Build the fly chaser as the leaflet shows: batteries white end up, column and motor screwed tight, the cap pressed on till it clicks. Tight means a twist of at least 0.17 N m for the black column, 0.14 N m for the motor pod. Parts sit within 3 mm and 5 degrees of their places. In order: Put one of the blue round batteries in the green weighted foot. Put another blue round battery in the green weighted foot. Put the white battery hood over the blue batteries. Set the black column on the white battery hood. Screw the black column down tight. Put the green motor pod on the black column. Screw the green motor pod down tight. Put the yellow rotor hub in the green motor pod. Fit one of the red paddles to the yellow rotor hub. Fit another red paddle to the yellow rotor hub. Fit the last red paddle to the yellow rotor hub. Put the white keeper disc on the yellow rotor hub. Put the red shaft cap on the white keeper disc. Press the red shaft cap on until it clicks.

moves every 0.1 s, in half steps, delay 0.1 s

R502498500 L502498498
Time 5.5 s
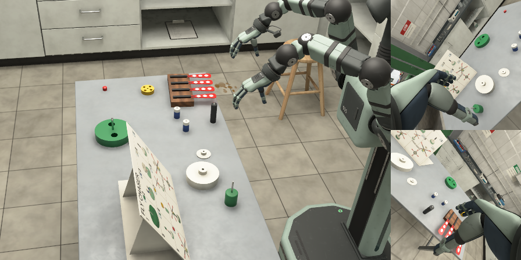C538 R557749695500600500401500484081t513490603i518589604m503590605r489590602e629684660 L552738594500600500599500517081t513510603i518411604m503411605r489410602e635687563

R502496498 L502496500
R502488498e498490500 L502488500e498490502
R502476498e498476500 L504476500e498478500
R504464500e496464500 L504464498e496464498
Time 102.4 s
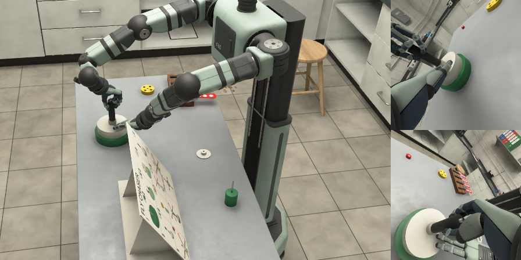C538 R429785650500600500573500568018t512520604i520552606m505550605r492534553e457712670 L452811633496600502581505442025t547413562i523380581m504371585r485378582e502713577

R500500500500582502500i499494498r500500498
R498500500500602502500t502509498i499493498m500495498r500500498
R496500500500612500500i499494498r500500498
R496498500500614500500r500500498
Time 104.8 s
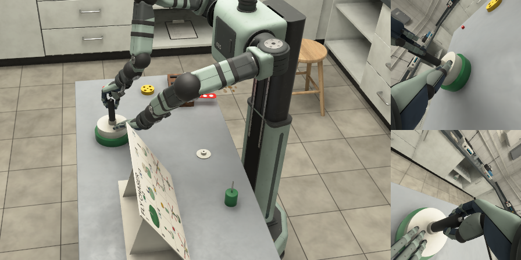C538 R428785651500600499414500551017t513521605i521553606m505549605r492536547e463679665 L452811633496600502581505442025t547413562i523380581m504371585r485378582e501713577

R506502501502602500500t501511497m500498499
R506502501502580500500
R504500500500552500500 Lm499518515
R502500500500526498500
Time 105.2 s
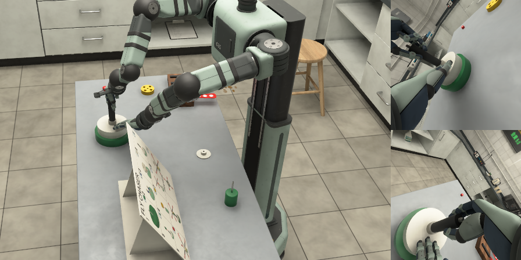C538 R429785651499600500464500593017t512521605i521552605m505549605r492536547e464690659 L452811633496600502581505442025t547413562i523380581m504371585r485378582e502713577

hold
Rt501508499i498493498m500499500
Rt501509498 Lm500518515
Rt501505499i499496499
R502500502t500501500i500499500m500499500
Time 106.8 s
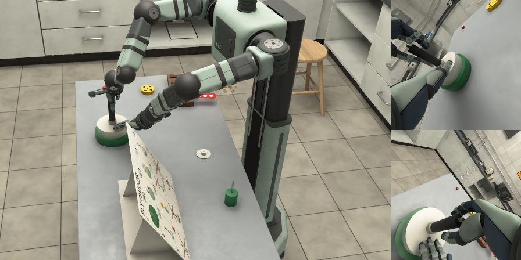C538 R429785651500600500480500598038t512513605i520564605m505563605r492534553e464692658 L452811633496600502581505442025t547413562i523380581m504371585r485378582e502713577

Lm499518516
R500500502500490500500t500501500r500500501
R500500502500468500500
R500500504500440500500e503460508 Lm499518515
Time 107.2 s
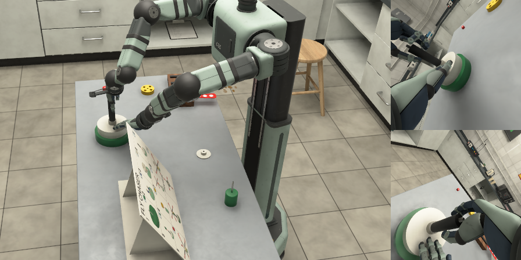C538 R429786651500600500475500597037t513515605i520564605m505564605r492534555e464692658 L452811633496600502581505442025t547413562i523380581m504371586r485378582e502713577

R500500504498414502500 Lm499517515
R500498504498396500500
R498498504498390500500 Lm499518515
R496500502498388500500 Lm499517515
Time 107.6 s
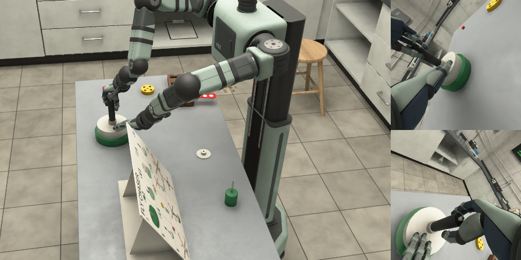C538 R428786651500600500422500562036t513515605i520564605m505564605r492534555e465682662 L452811633496600502581505442025t547413562i523380581m503371586r485378582e502713576

R498500500498388500500
R496498500498392502500 Lm500518515
R496498500498400502500
R496500500498404500500 Lm500518515
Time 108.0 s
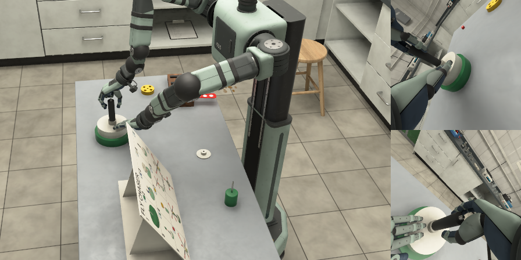C538 R428786651500600500401500488036t513515605i520564605m505564605r492534555e462673672 L452811633496600502581505442025t547413562i523380581m503371586r485378582e502713577

R496498498498406500500
R494498497498406500500 Lm500517514
R494498495498400500500
R496500496498392500500
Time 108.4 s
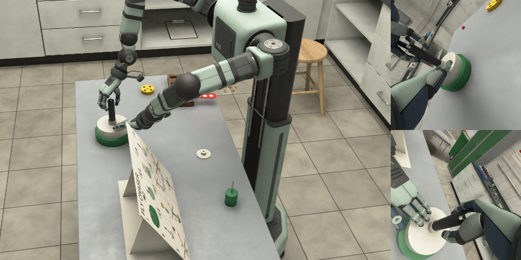C538 R427786651500600501430501429036t513515605i520564605m505564605r492534555e457671687 L452811634496600502581505442025t547413562i523380581m503372586r485378582e502713576

R498500496498388500500
R500500496498386500500
R502500496498386500500
R502500496498386500500
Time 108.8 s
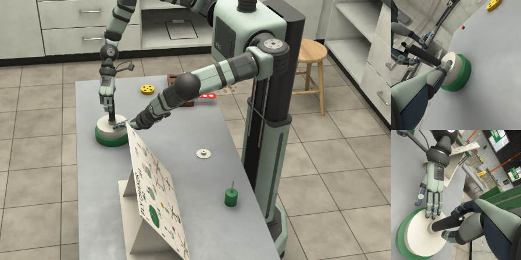C538 R427786650500600500503500400036t513515605i520564605m505564605r492534555e453678692 L452811634496600502581505442025t547413562i523380581m503372586r485378582e502713576

R504500496500386500500
R506500499500386500500
R506500499500388500500
R506500501500388500500
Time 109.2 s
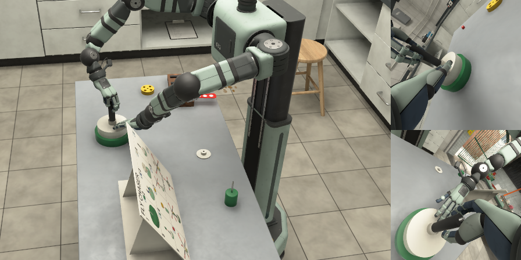C538 R428785649500600499575500434036t513515605i520564605m505564605r492534555e451691687 L452811634496600502581505442025t547413562i523380581m504371586r485378582e502713576

R506500501502388500500
R506500503502390500500e513572463
R506500503500388500500
R506498503500388500500
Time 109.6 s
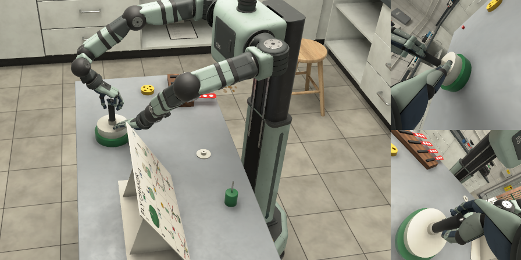C538 R428786649500600500600500509036t513515605i520564605m505564605r492534555e452708681 L452811634496600502581505442025t547413562i523380581m504372586r485378582e502713576

R506498503500402500500
R504498502502424500500
R504500502502454500500
Re507498485
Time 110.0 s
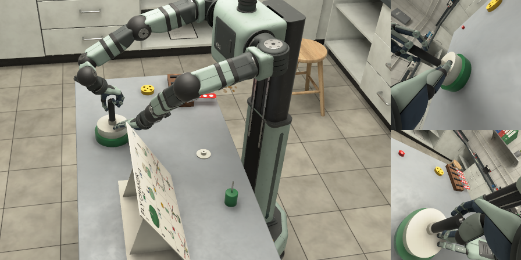C538 R429786650500600500575500567036t513515605i520564605m505564605r492534555e456713672 L452811633496600502581505442025t547413562i523380581m504371586r485378582e502713577

R502498502500496500500
hold
Rt500501500 Lm500516515
Rt500504500i500497500m500496500
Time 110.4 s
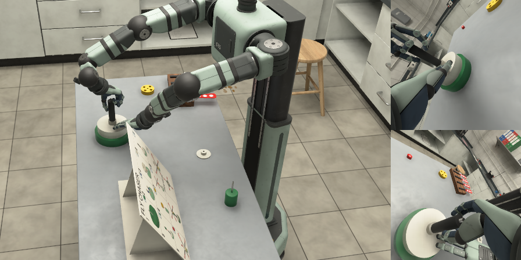C538 R429785650500600500571500570036t513515605i520564605m505564605r492534555e457712670 L452811633496600502581505442025t547413562i523380581m504371586r485378582e502713577

Rt500505500i500495500m500495500
Rt500505500 Lm500516515
R502500502t500505500i500496500m500495500 Lm500515514
Rt500505500i500496500m500495500
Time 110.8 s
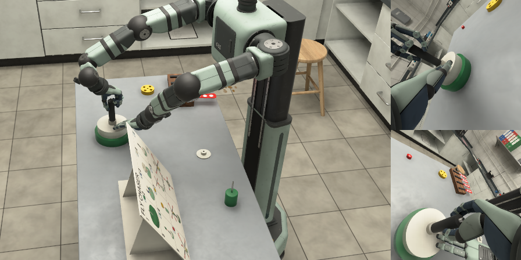C538 R429785650500600500572500570027t513519605i520559605m505559605r492534555e457712670 L452811633496600502581505442025t547413562i523380581m504370585r485378582e502713577

Rt500499500i500496500m500495500
Ri500496500m500495500
Ri500496500m500495500 Lm499516514
Ri500496500m500495500
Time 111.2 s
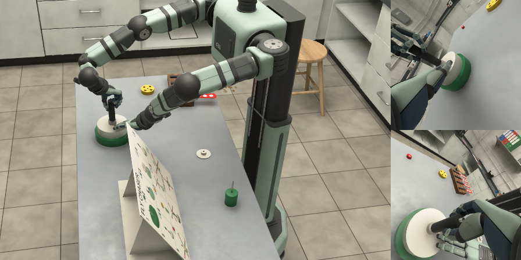C538 R429786650500600500572500570023t513519605i520555605m505553605r492534555e457712670 L452811633496600502581505442025t547413562i523380581m504370585r485378582e502713576

Ri500495500m500495500
Rt500504500i500499500m500499500 Lm500517514
Rt500508498i499498499m500498498r500500499 Lm500517515
Rt501513497i499496498m500497497r500500497
Rt501513497i499495498m500495497
R502500500500514500500i499494498m500494498
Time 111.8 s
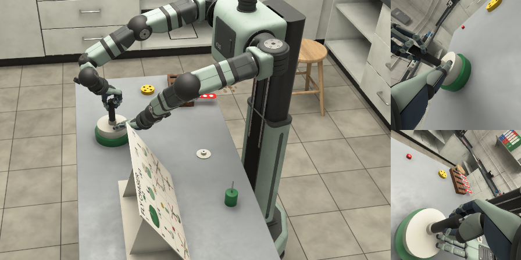C538 R429786650500600500572500570019t513520604i520553605m505551605r492534554e457712670 L452811633496600502581505442025t547413562i523380581m504371585r485378582e502713577

R502498500500536500500r500500498
R500498500500566502500i499493498r500500498
R500500500500592502500r500500498 Lm499518515
R498500500500606500500
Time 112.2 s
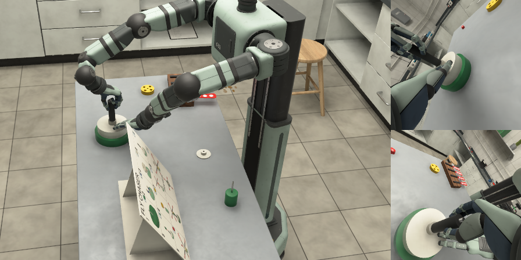C538 R429786649500600500587500549018t512521604i520553605m506551605r492534551e455711673 L452811633496600502581505442025t547413562i523380581m504371585r485378582e502713577

R498500500500612500500r500500498
R496498502500614500500
R496498502500614500500
R496500502500612500500t503511497m499493497r500501498 Lm500517515
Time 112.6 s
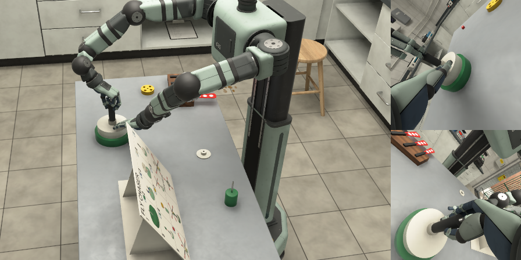C538 R428786649500600500599500483018t511521604i520553605m506551605r492534550e451702684 L452811634496600502581505442025t547413562i523380581m503371586r485378582e502713577

R496498504500612500500
R495498506500614500500
R497498506500614500500
R497498506502614500500m500494498r500501499
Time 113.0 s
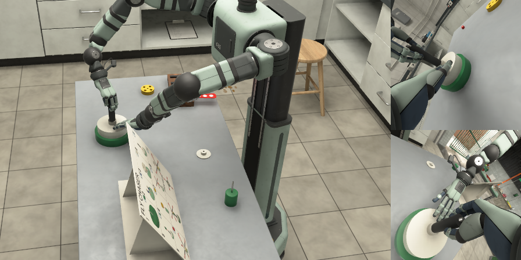C538 R427786649500600500547500412018t512522604i520553605m505550605r492535547e451687690 L452811633496600502581505442025t547413562i523380581m504371585r485378582e502713577

R499500506502614500500
R499500508502614500500
R501500508502614500500
R503500508502608500500
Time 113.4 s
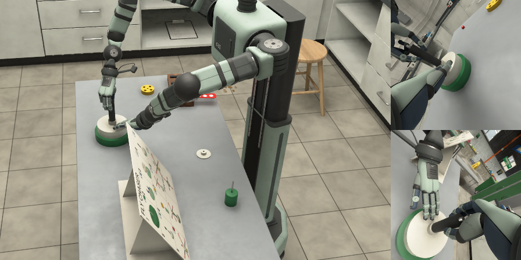C538 R427786650501600500468500405018t513522604i520554605m505550605r492536547e454676693 L452811633496600502581505442025t547413562i523380581m504371585r485378582e502713577

R503500508502600500500 Lm500518515
R505502509502596500500
R505502507502596500500
R505502507502594500500
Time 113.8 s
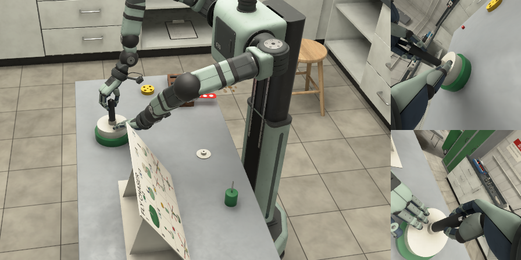C538 R427786651501600499413500451017t513522604i521554605m505550605r492536547e458671684 L452811633496600502581505442025t547413562i523380581m504371586r485378582e502713577

R506502505504600500500
R506500505504610498500
R506500505502614500500 Lm500517515
R506500503502612500500
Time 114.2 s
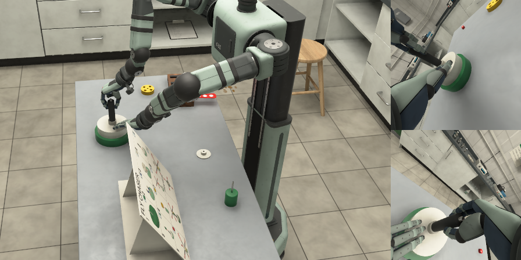C538 R428786651501600500402501521017t514522604i521554605m505549605r492536547e462675669 L452811633496600502581505442025t547413562i523380581m504371586r485378582e502713577

R506500503502614500500
R504500500502612500500
R504500500502594500500
R504500500500570500500 Lm499518515
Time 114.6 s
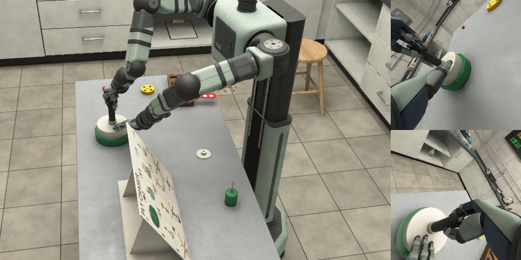C538 R429786651500600500448500586017t513521604i520553605m505548605r492536547e464686661 L452811633496600502581505442025t547413562i523380581m504371585r485378582e502713577

R502500502500540500500
R502500502
hold
hold
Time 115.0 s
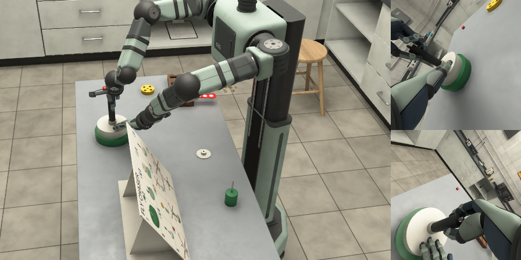C538 R429786651500600500480500598017t513521604i520553605m505548605r492536547e465692658 L452811633496600502581505442025t547413562i523380581m504371586r485378582e502713577

R502500502500500498500t500507499i499496499m500498499
Rt500501500i500499500m500499500
R500498502500500500500t500499500i500501500m500501500
hold
Rt500499500i500501500m500501500
Ri500501500m500502500
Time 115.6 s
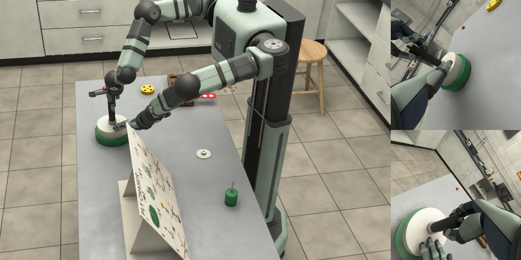C538 R429786651500600500480500598021t513519604i521554605m505550605r492536547e465692658 L452811633496600502581505442025t547413562i523380581m504371586r485378582e502713577

Rt500496500i500504500m500505500 Lm500517515
Rt500493500i500508500m500511500r500499504
R502500502i500508500m500512500r500498505
Rt500497500r500498507
Rt500501500m500505500
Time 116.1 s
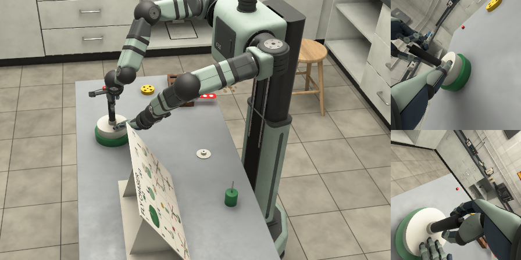C538 R429786651500600500480500598034t513513604i521561605m505559605r492535549e465692658 L452811633496600502581505442025t547413562i523380581m504371585r485378582e502713577

Ri499501500r500500504
Rt500502500
hold
R500500502500492500500
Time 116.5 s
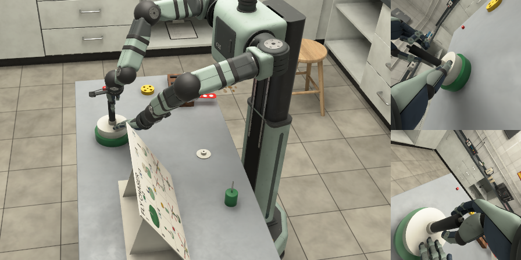C538 R429786651500600500480500598037t513514604i520563605m505564605r492534555e465692658 L452811633496600502581505442025t547413562i523380581m504371585r485378582e502713577

R500500502500472500500
R500500502500444500500
R500500504498416500500
R498500504498396500500 Lm499518516
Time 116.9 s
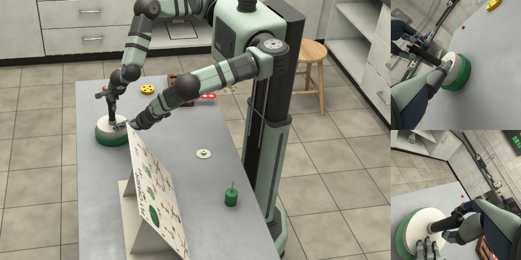C538 R429786651500600500453500588036t513515604i520563605m505564605r492534555e464689659 L452811633496600502581505442025t547413562i523380581m504371585r485378582e502713577

R498500504498390500500
R498500502498390500500
R498498500498390500500 Lm499517515
R496498500498390500500
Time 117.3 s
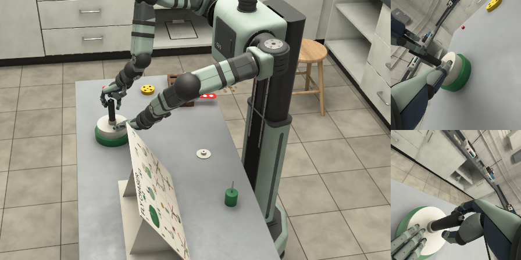C538 R428786651501600500404501528036t513515604i520563605m505564605r492534555e464677666 L452811633496600502581505442025t547413562i523380581m503371586r485378582e502713577

R496498500498398500500
R496500500498404500500 Lm500517515
R496500498498406502500
R494498497496406502500 Lm500517514
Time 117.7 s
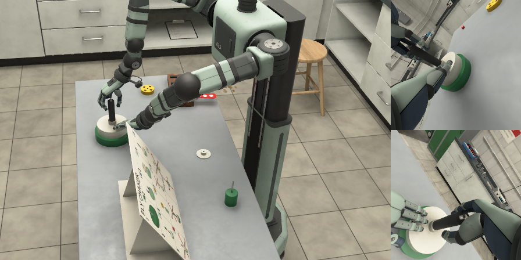C538 R428786651501600501410501457036t513515604i520563605m505564605r492534555e459671680 L452811633496600502581505442025t547413562i523380581m503371586r485378582e502713577

R494498497496402500500
R496498496498394500500
R499498494498388500500
R500500496498386500500
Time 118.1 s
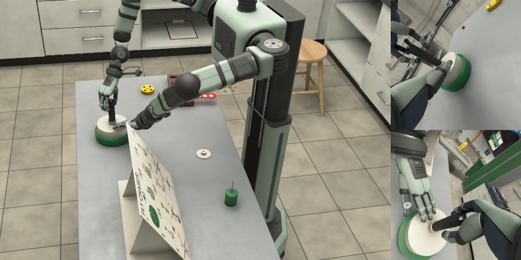C538 R427786651500600500461500408036t513515604i520563605m505564605r492534555e455674692 L452811634496600502581505442025t547413562i523380581m503371586r485378582e502713577

R500500498498386500500 Lm500517515
R502500498500386500500
R502500496500388500500
R504500496500388500500 Lm500517515
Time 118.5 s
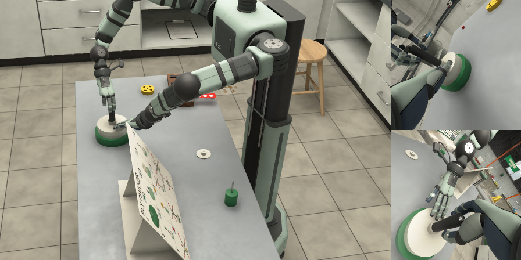C538 R427786650500600500540500408036t513515604i520563605m505564605r492534555e452683691 L452811634496600502581505442025t547413562i523380581m504371586r485378582e502713577

R506502499500388500500
R506502501500388500500
R506500503500388500500e505582472
R506498503500388500500
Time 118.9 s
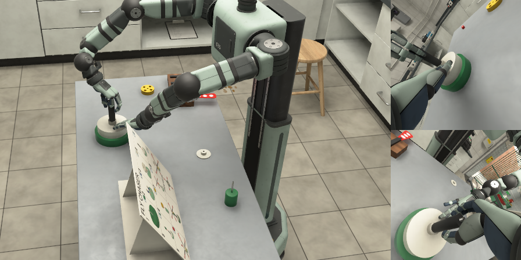C538 R428786649500600499594500467036t513515604i520563605m505564605r492534555e450700685 L452811633496600502581505442025t547413562i523380581m504371585r485378582e502713576

R506498501500388500500
R506500503502390502500
R506498503502400502500
R506498503502422500500
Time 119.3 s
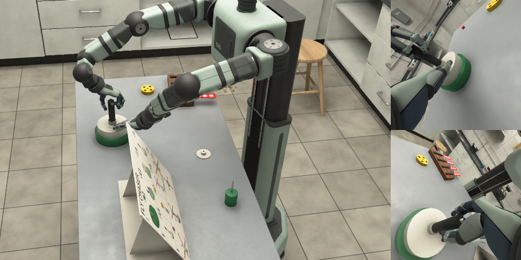C538 R429786650500600499589501545036t513515604i520563605m505564605r492534555e454711676 L452811633496600502581505442025t547413562i523380581m504371585r485378582e502713576

R504500502500450498500
R502500502500478500500
hold
hold
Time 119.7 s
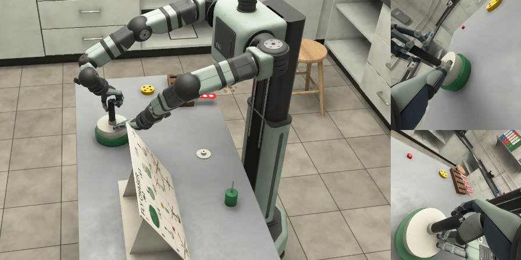C538 R429786650500600500571500570036t513515604i520563605m505564605r492534555e457713670 L452811633496600502581505442025t547413562i523380581m504371585r485378582e502713577

hold
Rt500503500i500497500m500497500
Rt500505500i500495500m500495500
hold
Rt500504500i500495500m500495500 Lm500518515
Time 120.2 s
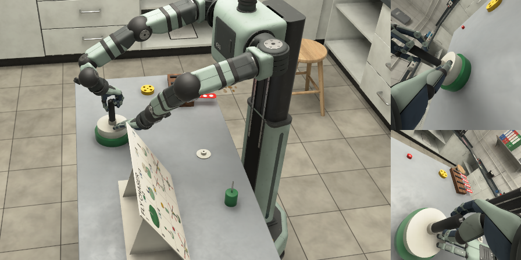C538 R429786650500600500572500570030t513518604i520560605m505561605r492534555e457713670 L452811633496600502581505442025t547413562i523380581m504371585r485378582e502713576

Rt500504500i500495500m500495500
Rt500504500i500495500m500495500
Rt500499500i500495500m500495500
Ri500495500m500495500
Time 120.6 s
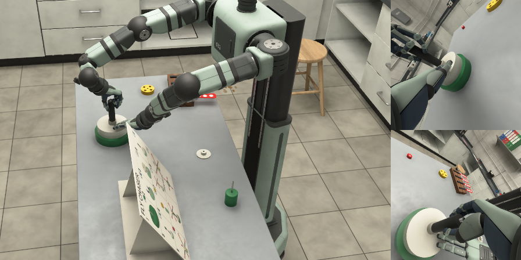C538 R429786650500600500572500570022t513520605i520555605m505555605r492534555e457713670 L452811633496600502581505442025t547413562i523380581m504371586r485378582e502713576

Ri500499500m500495500
Rm500495500
Rm500495500
Rt501510498i499494498m500497498r500500499
Rt501516496i499490497m500494496r500500497 Lm500517515
Rt501518495i499490497m500493495
R502498502500512500500t502518495i499490497m500492496
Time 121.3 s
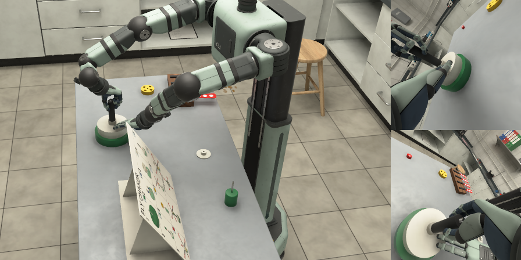C538 R429786650500600500572500570018t513520604i520553605m505550605r492534554e457713670 L452811633496600502581505442025t547413562i523380581m504371586r485378582e502713577

R502498500500532500500r500500498
R500498500500560500500i498490497r500500498
R498498500500588500500r500500498 Lm499517515
R498500500500604500500t503518495i498489496r500500498
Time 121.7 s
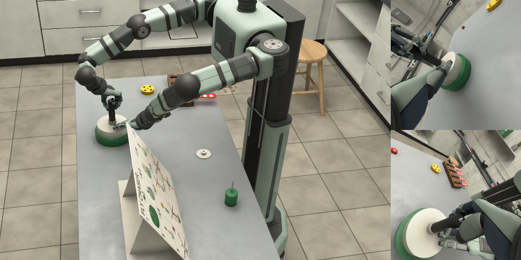C538 R429786649500600500586500552017t512521604i520552605m506550605r492534551e455712673 L452811633496600502581505442025t547413562i523380581m504371585r485378582e502713577

R498500502500610500500t503521494i498488496m499490496r500500498
R496498502500610500500t504523493i498486495m499489495r500501498
R496498502502610500500t504524492r500501498
R498498502502612500500t505523492m499488494 Lm500518515
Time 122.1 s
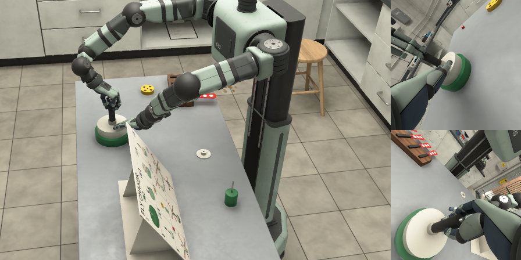C538 R428786649500600500598500479017t511522604i520552606m505550605r492534549e451703683 L452811633496600502581505442025t547413562i523380581m503371585r485378582e502713577

R498498504500612500500r500501499
R498498504500612500500
R497498506500612500500e507434535
R499498506500610500500i496485494m501491495r500501499
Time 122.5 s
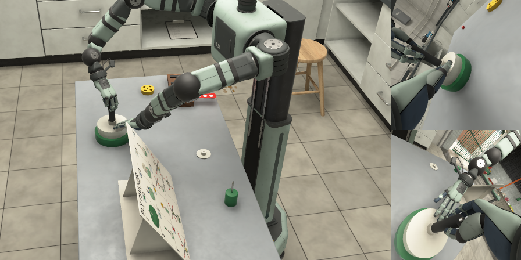C538 R427786649500600500552500415016t512522604i521552606m504549605r492536547e451688689 L452811633496600502581505442025t547413562i523380581m504371586r485378582e502713576

R499500506502610500500
R501500508502610500500
R503500508502610500500 Lm500517515
R505500507502608498500
